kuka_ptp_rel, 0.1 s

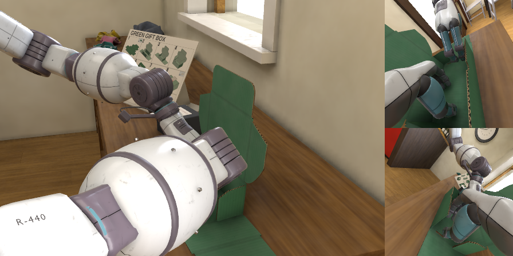R joints 57 48 -59 96 103 -50 -78, 625 -120 48, 18 26 -95, -11 96 24, 30, tips 21 33 153, 30 83 155, 6 84 155. L joints 62 35 -67 99 48 -51 -3, 671 14 24, 12 6 -99, -52 86 -1, 55, tips 21 -20 153, 30 -95 154, 6 -96 154. Torso joints 514. Base. Camera 406 -845 535, 28 88 -38, 95 -30 -1

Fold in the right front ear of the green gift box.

R: PTP_REL {A1 0.53, A2 0.46, A3 0.25, A4 1.09, A5 -0.21, A6 -0.37, A7 1.28}
R: GRIP(30.4)
L: GRIP(59.4)
